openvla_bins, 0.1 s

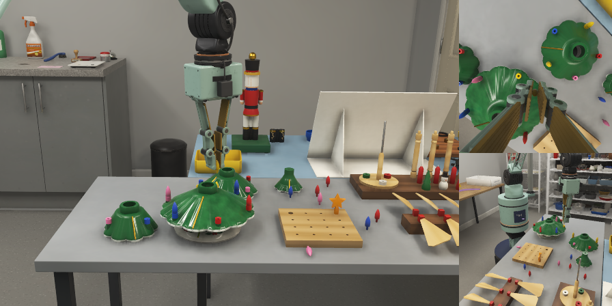R -36 15 1183, 1 95 31, 84 -18 52, 11. Base. Camera 513, 1 -95 -30

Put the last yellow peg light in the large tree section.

118 126 126 128 132 130 0 128 128 128
